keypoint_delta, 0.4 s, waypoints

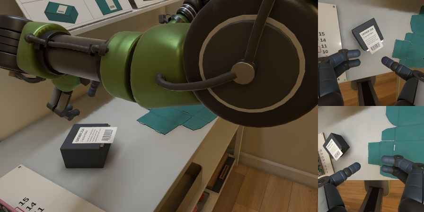R 5 292 774, -41 91 -1, 57 27 78, 43, tips 0 -31 130, 12 29 130, -12 29 130. L -193 292 513, -9 91 39, 60 -27 76, 43, tips 0 31 129, 12 -29 130, -12 -29 130. Base. Camera 1289, -2 51 86, 100 4 0

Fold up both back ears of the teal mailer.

R500500499498498496503501503t500500500i500500500m500500500 L500500499503498504497501497t500501500i500500500m500500500 B526394482
